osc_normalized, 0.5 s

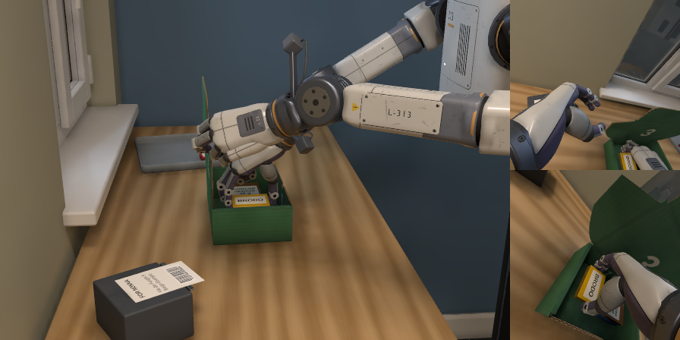R 549 62 66, 1 -17 -99, 100 5 0, 70, tips 15 5 125, 24 90 126, 6 89 125, -10 43 56, -22 42 51. L 607 245 252, 23 -79 -57, -96 -29 0, 34, tips 15 -22 124, 24 -71 126, 6 -71 125, -10 -40 66, -22 -39 59. Base. Camera 620 1270 579, -6 -94 -35, -100 7 0

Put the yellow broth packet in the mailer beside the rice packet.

[-0.006, -0.002, -0.238, -0.004, 0.003, -0.001, -0.15, 0.000, 0.000, 0.000, 0.000, 0.000, 0.000, 0.000, 0.000, 0.000, 0.000, 0.000, 0.000, 0.000, 0.000, 0.000, 0.000, 0.000, 0.000, 0.000, 0.000, 0.000, 0.30, 0.000, 0.000, 0.000, 0.000, 0.000, 0.000, 0.000, 0.000, 0.000, 0.000, 0.000, 0.000, 0.000, 0.000, 0.000, 0.000, 0.000, 0.000]
